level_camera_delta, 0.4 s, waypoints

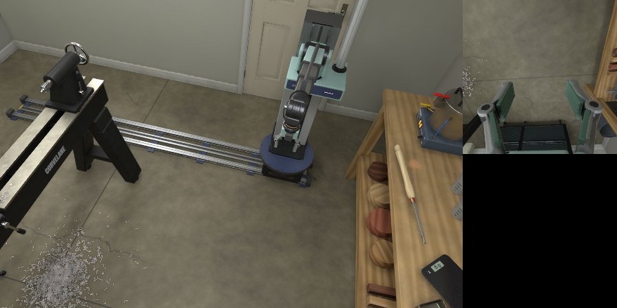R 303 1121 954, 0 100 0, 96 0 -26, 73. Base. Camera 1381, 4 78 63, 100 -5 0

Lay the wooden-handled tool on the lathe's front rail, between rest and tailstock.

R651535539494495501494
